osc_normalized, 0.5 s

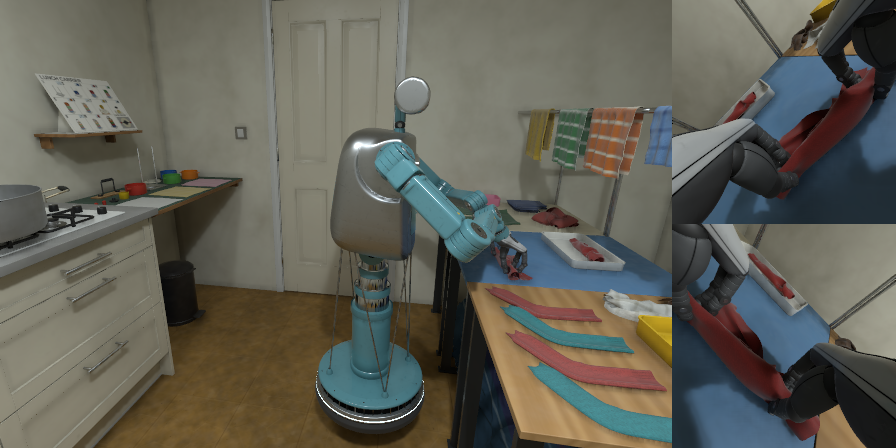R 487 -71 797, -1 0 -100, 100 9 -1, 9, tips 14 32 126, 21 54 127, 4 58 126. L 479 88 800, -2 0 -100, -100 5 2, 0, tips 15 -37 124, 22 -52 125, 4 -49 125. Base. Camera 102 -1347 1322, -18 94 -29, 98 18 0

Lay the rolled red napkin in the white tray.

[0.000, 0.000, 0.000, 0.000, 0.000, 0.000, 1.00, 0.008, 0.078, -0.034, -0.004, -0.055, -0.028, 0.000, -0.017, -0.010, 0.000, 0.000, 0.000, 0.000, 0.000, 0.000, 1.00, 0.000, 0.000, 0.000, 0.000, 0.000, 0.000, 0.000, 0.000, 0.000, 0.000, 0.000, 0.000]
